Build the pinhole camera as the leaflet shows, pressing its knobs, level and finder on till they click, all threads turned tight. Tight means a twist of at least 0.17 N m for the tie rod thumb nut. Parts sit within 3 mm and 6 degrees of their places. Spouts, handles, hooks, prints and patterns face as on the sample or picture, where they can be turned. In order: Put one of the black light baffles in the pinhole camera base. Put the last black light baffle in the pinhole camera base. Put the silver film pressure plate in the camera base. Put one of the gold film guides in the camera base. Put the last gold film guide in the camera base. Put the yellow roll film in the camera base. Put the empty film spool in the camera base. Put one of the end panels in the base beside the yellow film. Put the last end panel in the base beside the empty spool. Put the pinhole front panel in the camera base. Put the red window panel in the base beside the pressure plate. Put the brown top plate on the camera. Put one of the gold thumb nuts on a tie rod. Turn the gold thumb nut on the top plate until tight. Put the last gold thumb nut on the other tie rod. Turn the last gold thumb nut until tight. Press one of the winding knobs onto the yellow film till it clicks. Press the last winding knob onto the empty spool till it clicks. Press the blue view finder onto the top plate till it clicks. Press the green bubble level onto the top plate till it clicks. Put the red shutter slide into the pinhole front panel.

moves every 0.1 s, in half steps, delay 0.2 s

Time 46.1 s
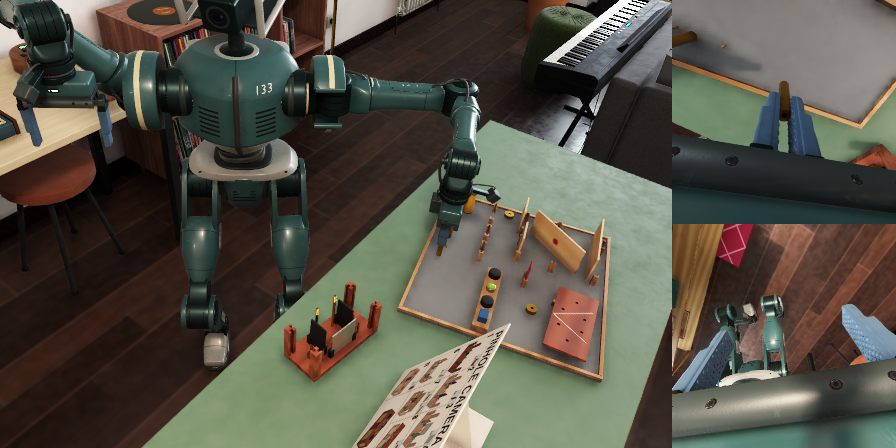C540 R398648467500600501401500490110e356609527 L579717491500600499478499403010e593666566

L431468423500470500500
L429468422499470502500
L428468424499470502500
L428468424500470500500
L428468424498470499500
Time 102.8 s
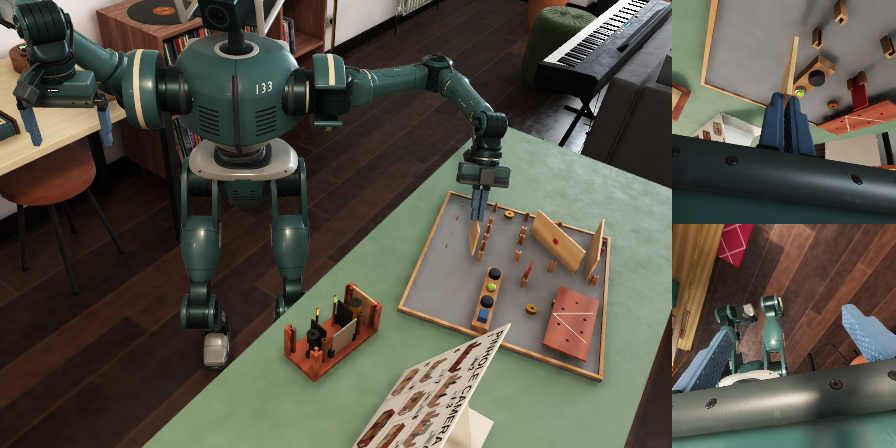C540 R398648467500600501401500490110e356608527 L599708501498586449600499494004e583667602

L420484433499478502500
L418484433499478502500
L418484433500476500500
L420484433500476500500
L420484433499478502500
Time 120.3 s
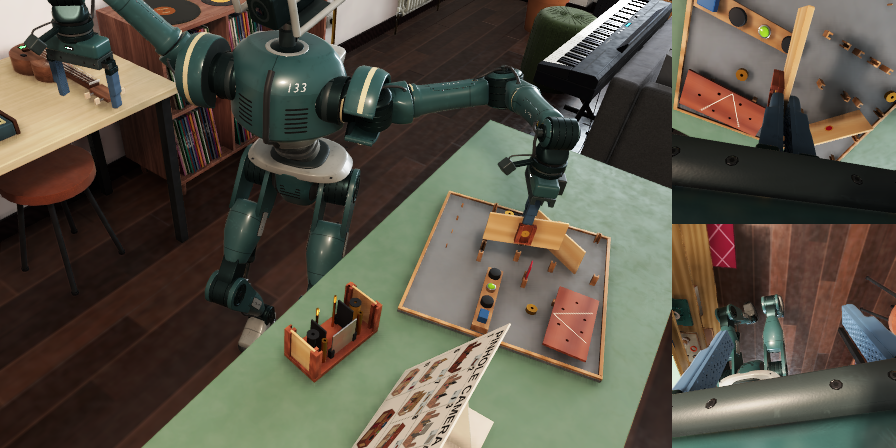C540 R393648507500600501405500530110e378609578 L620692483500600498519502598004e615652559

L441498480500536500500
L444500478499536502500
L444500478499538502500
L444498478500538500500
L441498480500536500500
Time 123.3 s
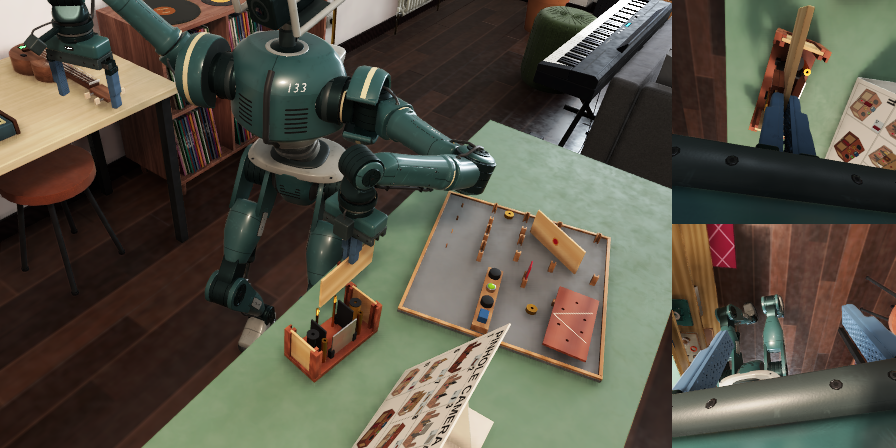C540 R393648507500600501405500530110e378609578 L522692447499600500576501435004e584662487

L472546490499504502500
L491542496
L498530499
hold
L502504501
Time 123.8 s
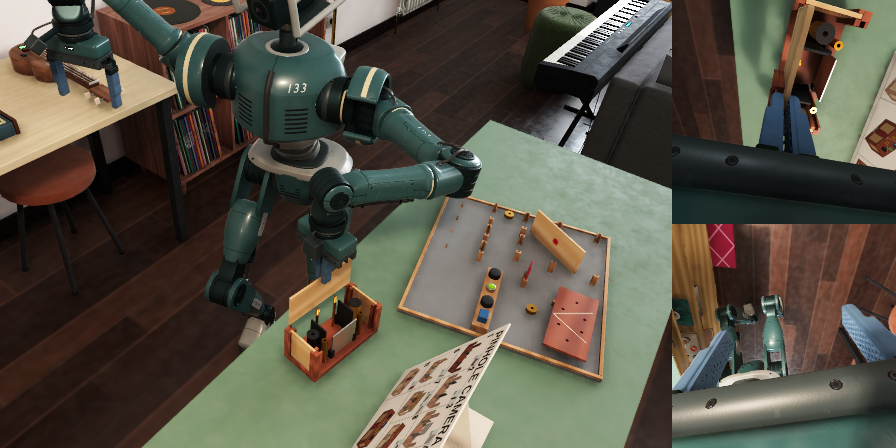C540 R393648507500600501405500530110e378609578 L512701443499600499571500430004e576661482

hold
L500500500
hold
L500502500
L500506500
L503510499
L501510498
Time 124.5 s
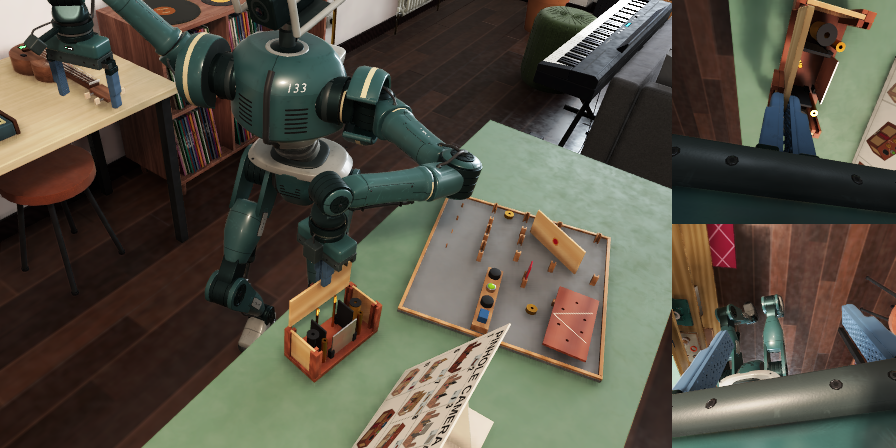C540 R393648507500600501405500530110e378609578 L512703443499600499571500430004e577662482

L500510500
L499510502
L500500500
hold
hold
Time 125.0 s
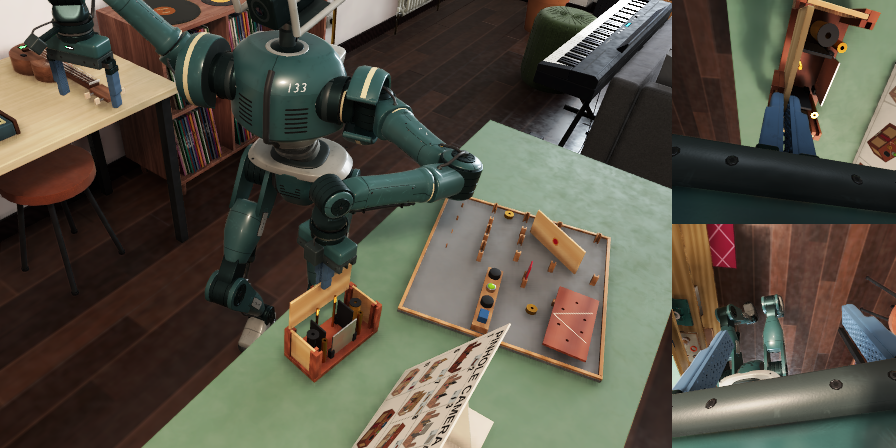C540 R393648507500600501405500530110e378609578 L512705443498600498571500430004e577663482

hold
hold
hold
hold
hold
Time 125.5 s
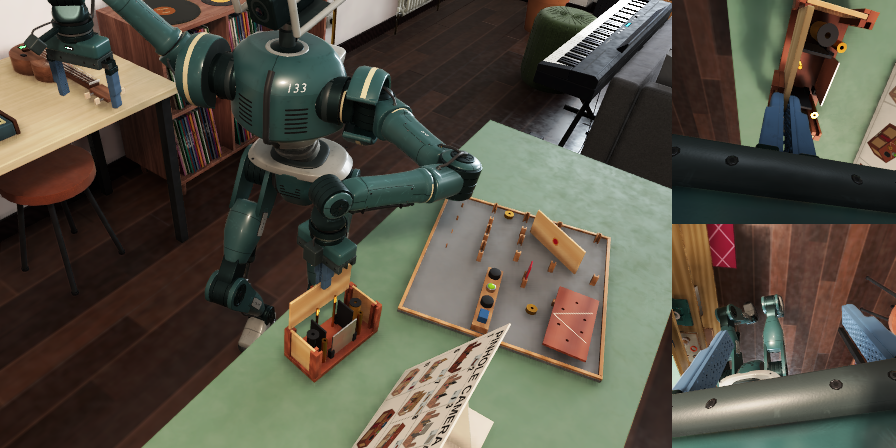C540 R393648507500600501405500530110e378609578 L512704443499600499571500430004e577663482

L500506500
L500508500
L502508501501500498500
hold
L500506500
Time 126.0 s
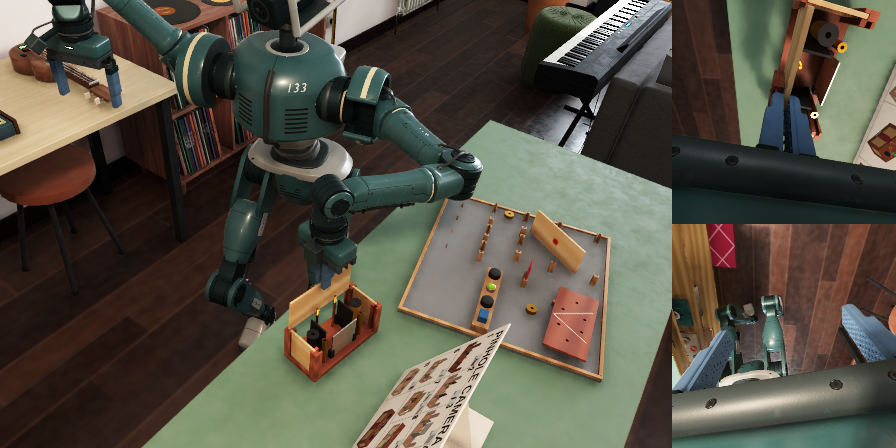C540 R393648507500600501405500530110e378609578 L512705443498600498571500430004e577663482

hold
hold
L500512500
L500522500
L500538500
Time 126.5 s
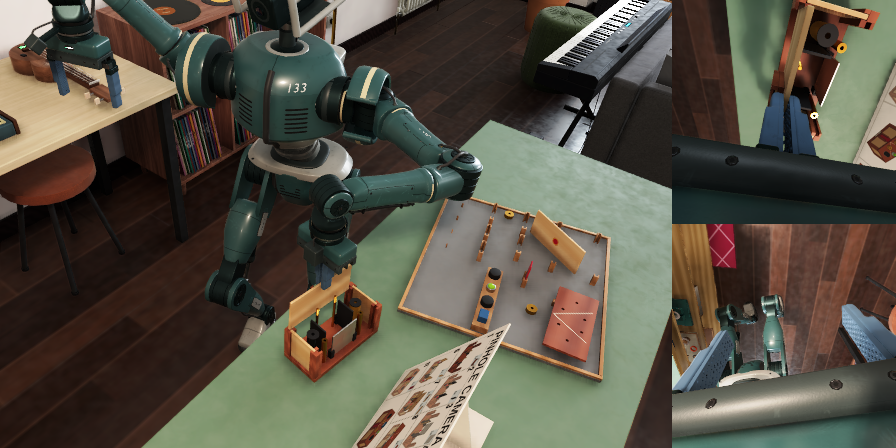C540 R393648507500600501405500530110e378609578 L512705443499600498571500430004e577663482

L500550500
L500556500
L500558500
L501560498
L501572498
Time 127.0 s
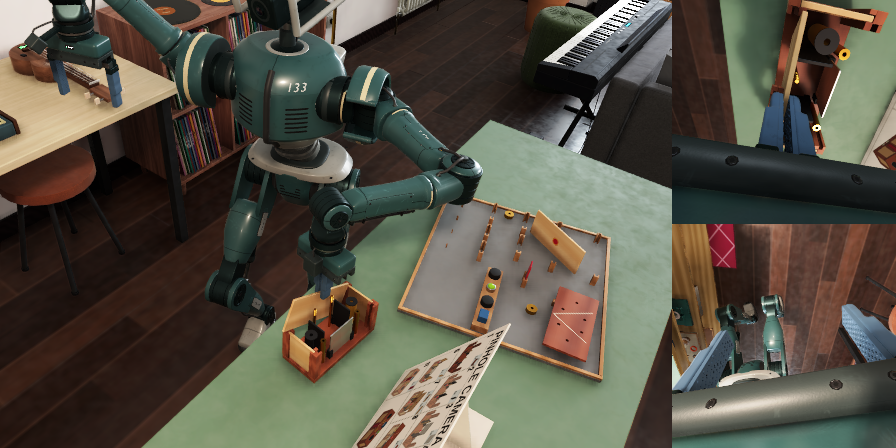C540 R393648507500600500405500530110e378609578 L512712443498600498571500430004e578666483

L501580498
L499508491502500501500
hold
hold
hold
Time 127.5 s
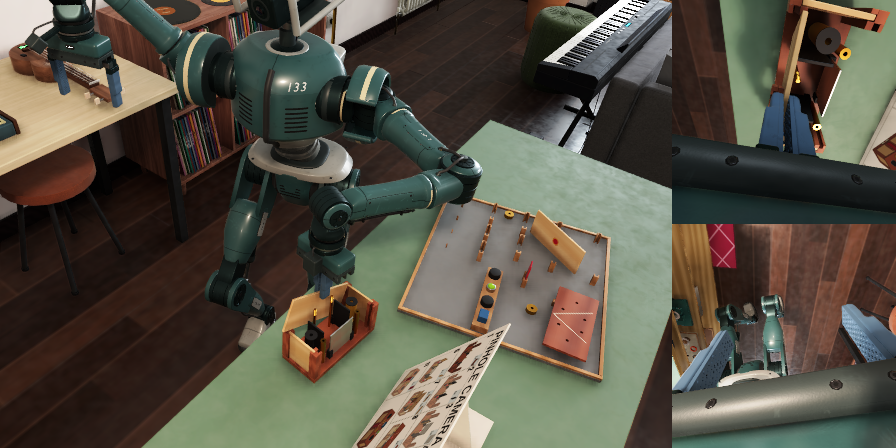C540 R393648507500600501405500530110e378609578 L512712443497600497571500430004e578666483

hold
hold
hold
hold
hold
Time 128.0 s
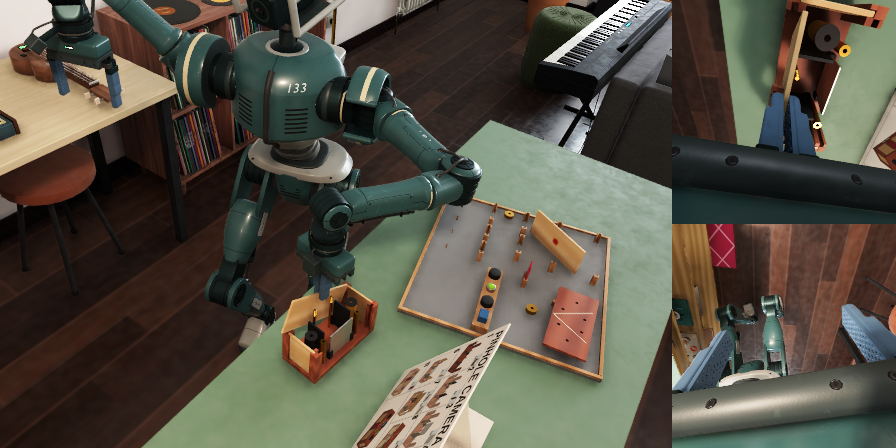C540 R393648507500600501405500530110e378609578 L512712442497600497571500430004e578666482

hold
hold
L502504501502500496500
L502496501504500495500
L502488501508498492500
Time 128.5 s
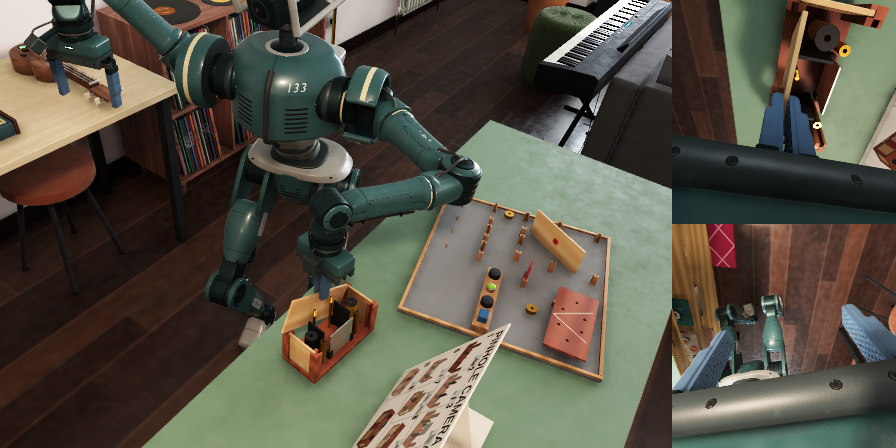C540 R393648507500600501405500530110e378609578 L512712442497600497571500430004e578666482

L500480500510498491500
L499476502513498490500
L498474504514496488500
L498476504516496487500e465474485
L499478502517496485500e464466487
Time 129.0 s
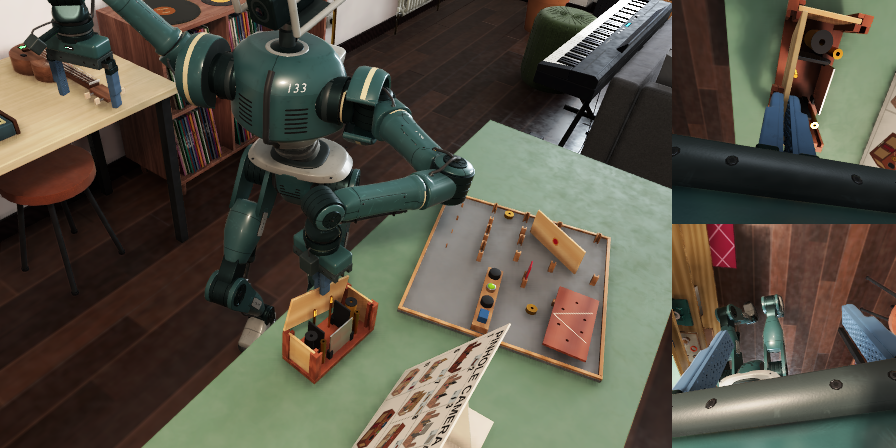C540 R393648507500600501405500530110e378609578 L512708443505600506572501431004e573664480

L499480502517496485500e463466489
L499484502517496485500e463468491
L499492502514498488500e470476494
L499498502510498491500e476488494
L499508502507498494500
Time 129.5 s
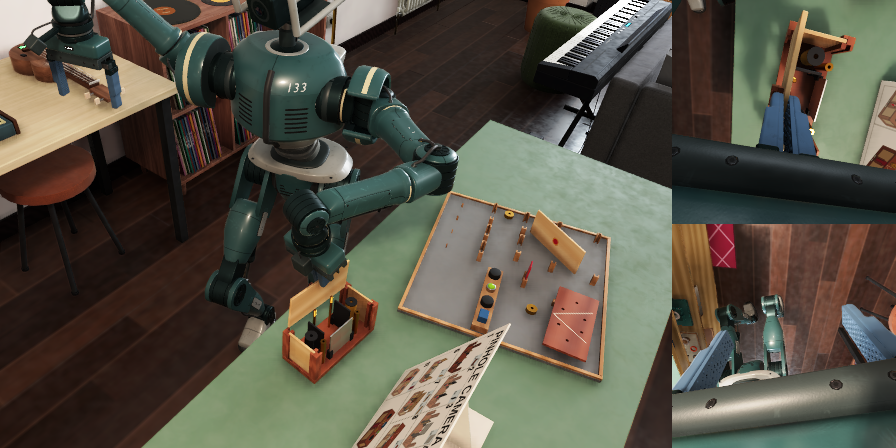C540 R393648507500600501405500530110e378609578 L512702443517596522575502434004e564656477

L500512500e494494500
hold
L500502500
hold
hold
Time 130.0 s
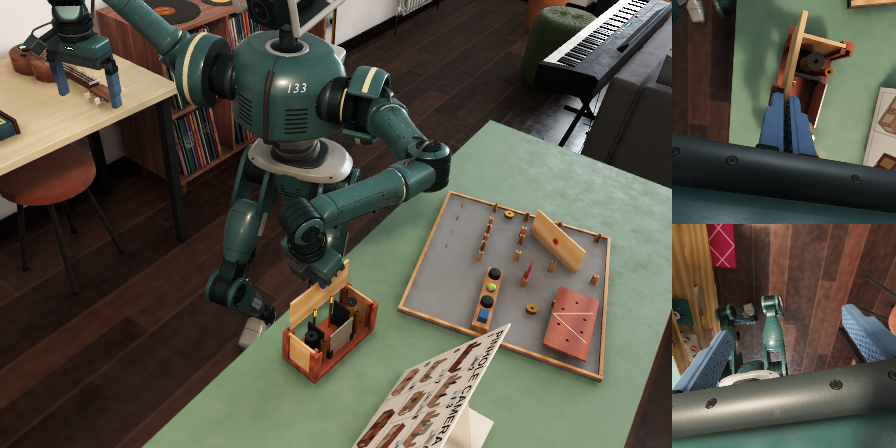C540 R393648507500600501405500530110e378609578 L512704444520594526576502435004e560654476

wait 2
L497500501499500502500e500494500
L497504501e500492500
L500508500e500494500
L500512500e500498500
L500512500
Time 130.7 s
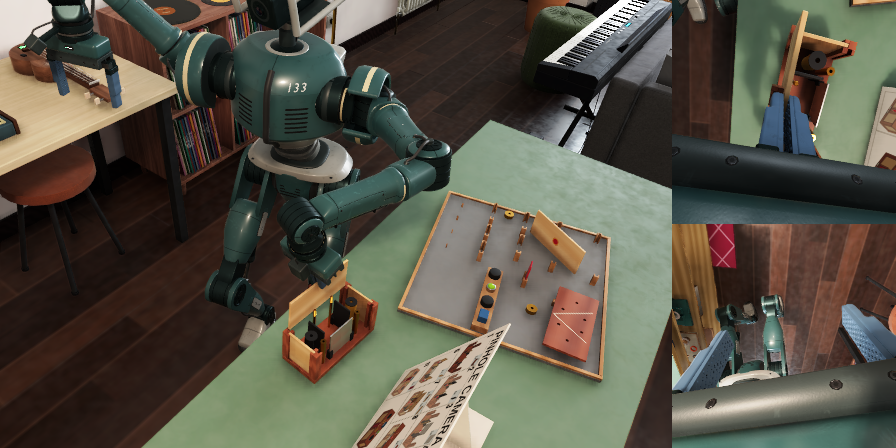C540 R393648507500600501405500530110e378608578 L512704444520595525576502434004e560653476

hold
hold
hold
L500510500
L500522500
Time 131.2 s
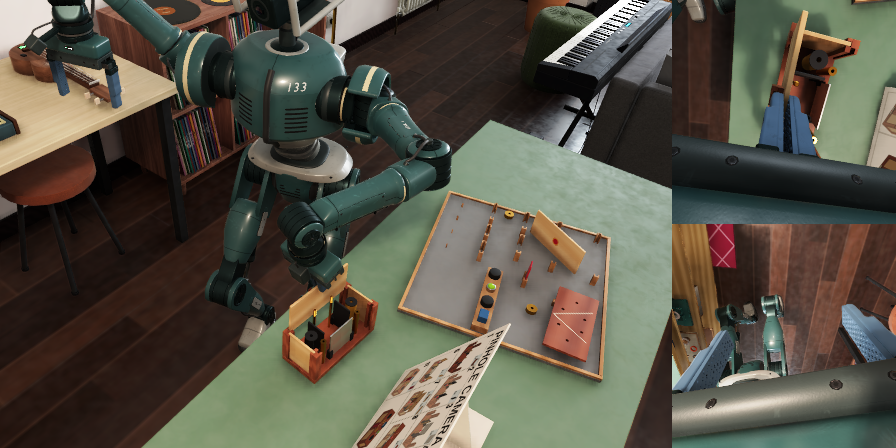C540 R393648507500600501405500530110e378608578 L512707444520595525575502434004e560653476

L500536500
L500544500
L499546502
L499546502
L499540502
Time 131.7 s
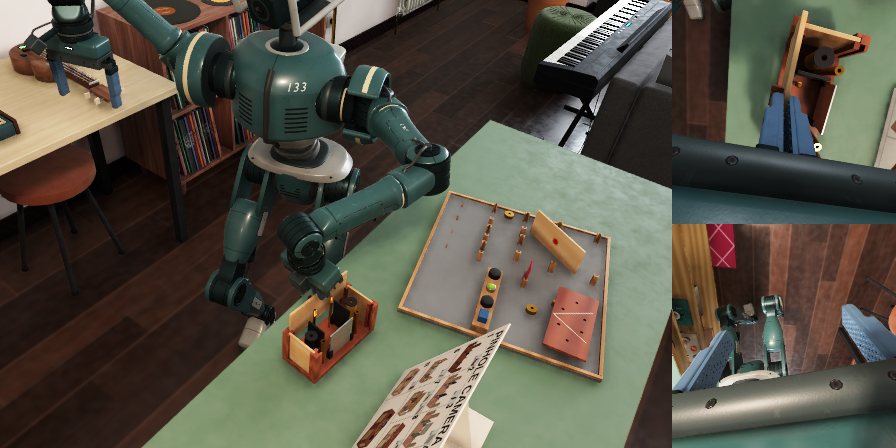C540 R393648507500600501405500530110e378608578 L512714444520595525576502434004e560656476

L499534502
L500524500
L500516500
hold
L501506503
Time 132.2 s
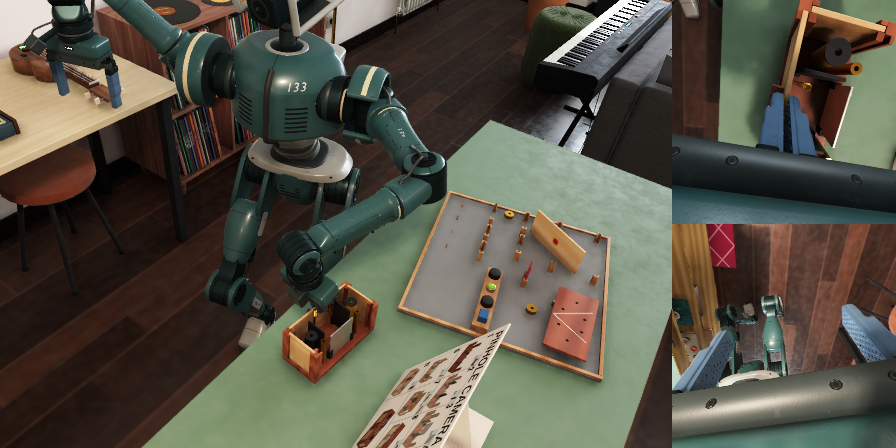C540 R393648507500600501405500530110e378608578 L511723444520595526575502434004e560661475

hold
hold
hold
L500500500500500500500
hold
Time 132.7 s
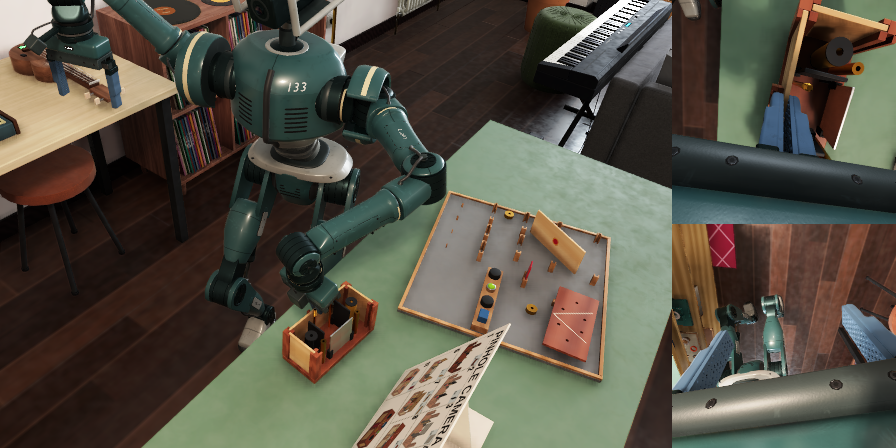C540 R393648507500600501405500530110e378608578 L511723444520595526575502434004e560661475

hold
hold
L500500500500500500510
L500500500500500500508
hold
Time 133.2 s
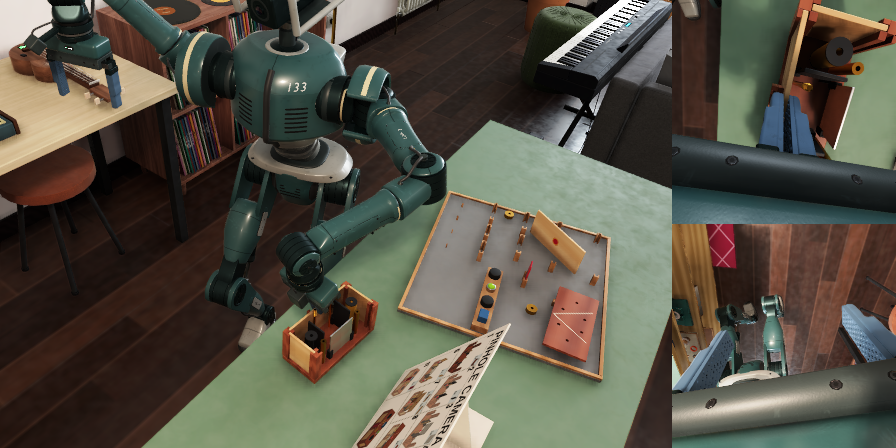C540 R393648507500600501405500530110e378608578 L511723444520595526575502434004e560661475

hold
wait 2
L500490500499500502500
L502474501
L506450502
L516436509500498500500
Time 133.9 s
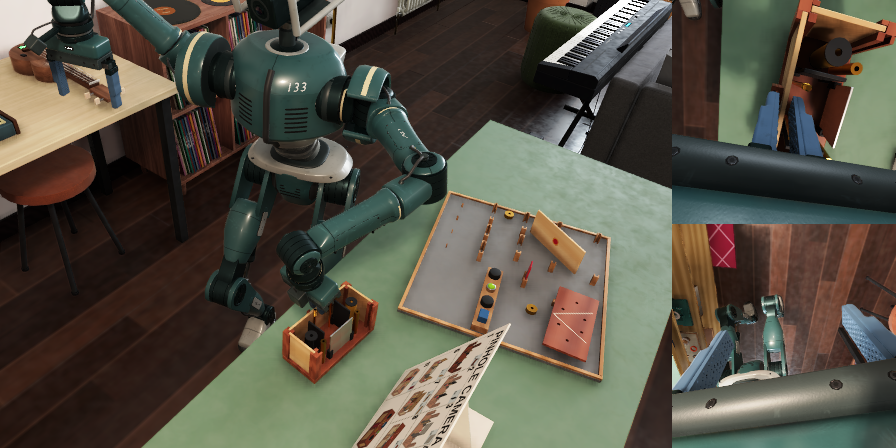C540 R393648507500600501405500530110e378608578 L511722444520595525575502434012e560660475

L545442521500494500500
L576460532499492502517
L592480539498486504500
L595494542497482503500
L597502543495478502500
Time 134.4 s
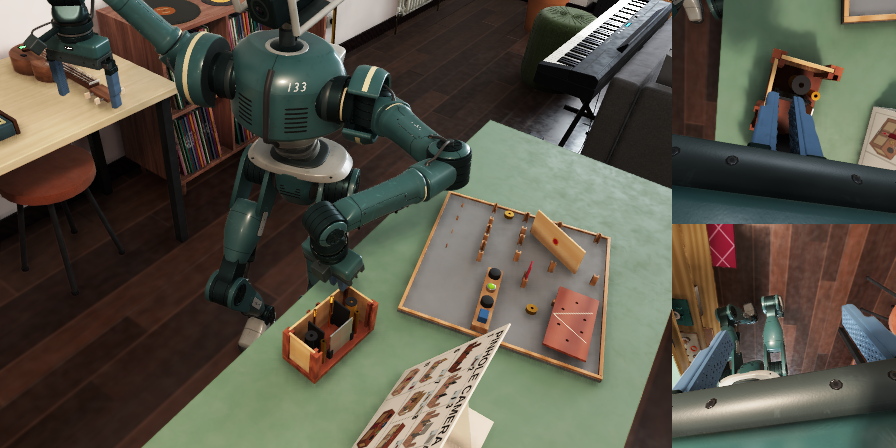C540 R393648507500600501405500530110e378608578 L523708449517595525578502438017e571655480

L596502540495476502500
L596502540495476502500
L596502540495476502500
L596502540495476502500
L596502540495476502500
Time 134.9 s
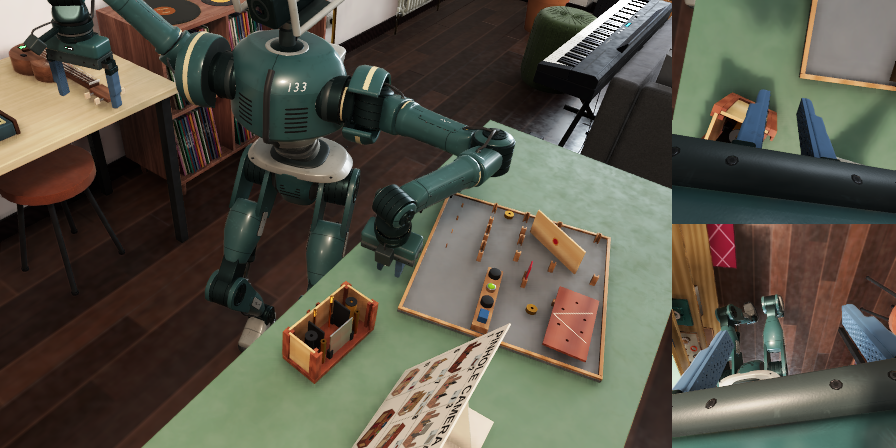C540 R393648507500600501405500530110e378608578 L550709460509597523590502456029e597658498

L598502541496476500500
L598502539494476500500
L597502539494476500500
L596502540494476500500e525532591
L598502541494476500500
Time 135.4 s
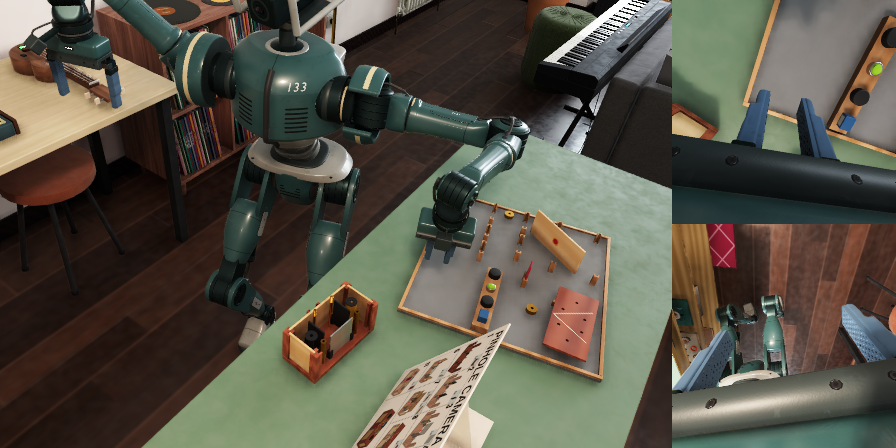C540 R393648507500600501405500530110e378608578 L576709471503598518597501477029e612665523

L597504539494476500500e513516582
L598504539494474500500e509498582
L598502541494476500500e505482576
L598500539493476497500e502470572
Re501500498 L598500539493476497500e497462564
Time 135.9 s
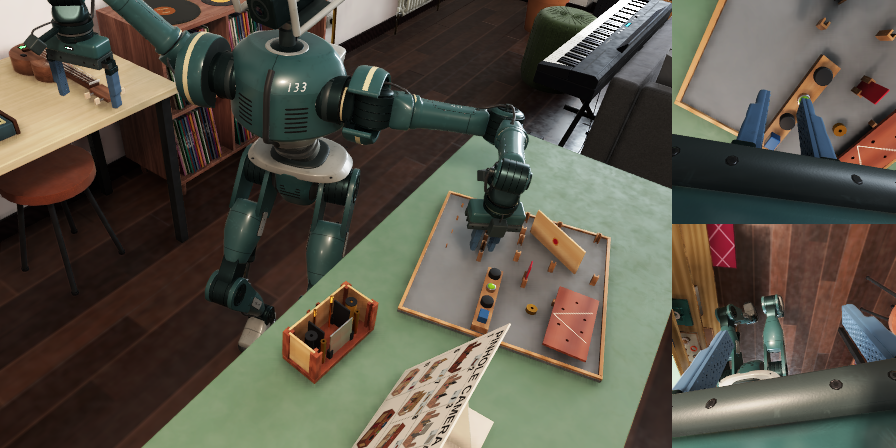C540 R393648507500600501405500530110e378608578 L603710482499599512600501501029e617670546

L598500539493476497500
L598500539493476497500
L598502539493476497500
L598502539493476497500
L598504541494478498500e497502518
